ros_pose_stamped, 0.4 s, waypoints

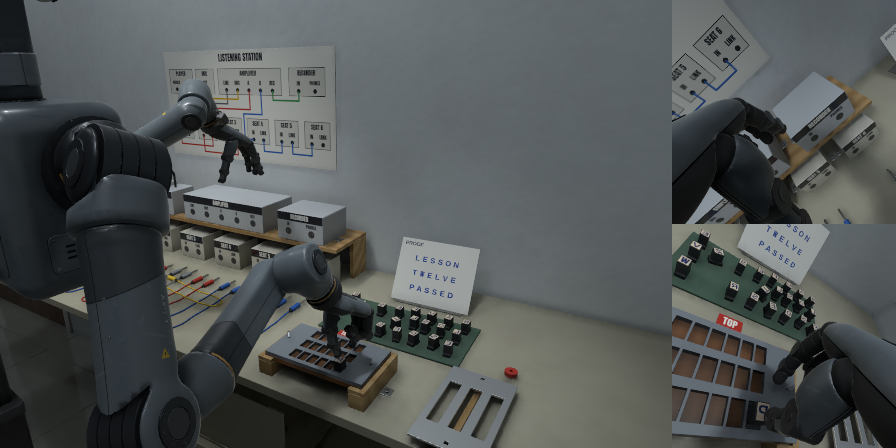R 418 -291 95, -2 -2 -100, 97 -26 -2, 14, tips 17 25 124, 25 67 125, 6 44 74, -13 40 66. L 582 168 346, 0 0 -100, -100 0 0, 96, tips 17 13 122, 29 -106 123, 6 -107 125, -18 -107 121. Base. Camera -225 -776 607, 75 59 -31, 61 -79 -1
right_pose: {position: {x: 0.4185, y: -0.2913, z: 0.0954}, orientation: {x: 0.792, y: 0.610, z: -0.014, w: 0.001}}
right_gripper: {position: 0.0138}
right_thumb: {thumb_x: 0.0168, thumb_y: 0.0253, thumb_z: 0.1236}
right_index: {index_x: 0.0253, index_y: 0.0671, index_z: 0.1252}
right_middle: {middle_x: 0.0056, middle_y: 0.0439, middle_z: 0.0745}
right_ring: {ring_x: -0.0131, ring_y: 0.0400, ring_z: 0.0664}
left_pose: {position: {x: 0.5822, y: 0.1684, z: 0.3458}, orientation: {x: 0.707, y: -0.707, z: 0.000, w: 0.000}}
left_gripper: {position: 0.0960}
left_thumb: {thumb_x: 0.0169, thumb_y: 0.0127, thumb_z: 0.1220}
left_index: {index_x: 0.0291, index_y: -0.1060, index_z: 0.1235}
left_middle: {middle_x: 0.0056, middle_y: -0.1069, middle_z: 0.1246}
left_ring: {ring_x: -0.0180, ring_y: -0.1070, ring_z: 0.1210}
base: {forward: 0.0000, left: 0.0000, turn_left: 0.000}

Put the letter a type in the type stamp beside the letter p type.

right_pose: {position: {x: 0.5665, y: -0.3173, z: 0.0989}, orientation: {x: 0.832, y: 0.551, z: -0.017, w: 0.064}}
right_gripper: {position: 0.0141}
right_thumb: {thumb_x: 0.0168, thumb_y: 0.0254, thumb_z: 0.1237}
right_index: {index_x: 0.0252, index_y: 0.0674, index_z: 0.1252}
right_middle: {middle_x: 0.0056, middle_y: 0.0439, middle_z: 0.0746}
right_ring: {ring_x: -0.0131, ring_y: 0.0400, ring_z: 0.0666}
left_pose: {position: {x: 0.5830, y: 0.1683, z: 0.3453}, orientation: {x: 0.708, y: -0.707, z: 0.000, w: 0.000}}
